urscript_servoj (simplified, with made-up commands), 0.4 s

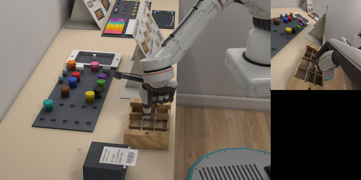R joints -41 54 64 -64 120 114, 573 298 66, 5 -10 -99, -32 -95 7, 0, tips 21 55 176, 23 74 178, 9 65 89, -14 61 80, -32 60 72. Torso joints 524. Base. Camera 801 1549 859, -13 -86 -49, -99 13 2
servoj([-0.7164, 0.9387, 1.1142, -1.1173, 2.0953, 1.9960])
rq_move(255)
set_thumb([0.021, 0.055, 0.176])
set_index([0.023, 0.074, 0.178])
set_middle([0.009, 0.065, 0.089])
set_ring([-0.014, 0.061, 0.080])
set_little([-0.032, 0.060, 0.072])
set_torso([0.524])
set_base([0.000, 0.000, 0.0000])

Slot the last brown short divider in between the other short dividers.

servoj([-0.7008, 0.9796, 1.0487, -1.1278, 2.1777, 1.9735])
set_thumb([0.022, 0.069, 0.172])
set_index([0.025, 0.060, 0.173])
set_middle([0.009, 0.064, 0.090])
set_ring([-0.014, 0.061, 0.079])
set_little([-0.031, 0.060, 0.073])
set_base([0.000, 0.000, 0.0001])
